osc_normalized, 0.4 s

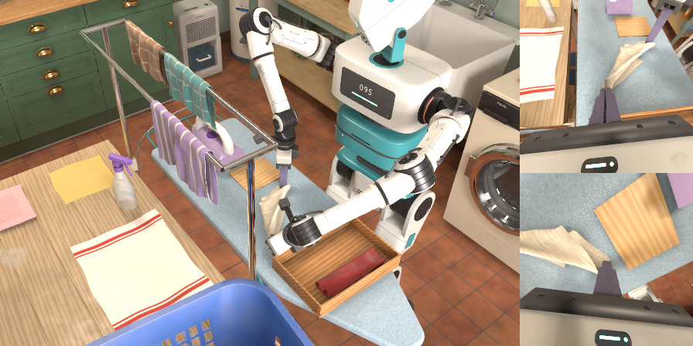R 353 -128 893, 0 1 -100, -70 -71 -1, 0. L 565 66 934, -17 -63 -76, -99 9 15, 2. Base. Camera 1276 843 2102, -49 -58 -66, -76 65 -1

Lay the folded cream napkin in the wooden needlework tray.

[-0.004, -0.006, 0.025, 0.000, 0.000, 0.000, 0.94, -0.005, -0.001, 0.014, 0.000, 0.000, 0.000, 0.95, 0.000, 0.000, 0.000]
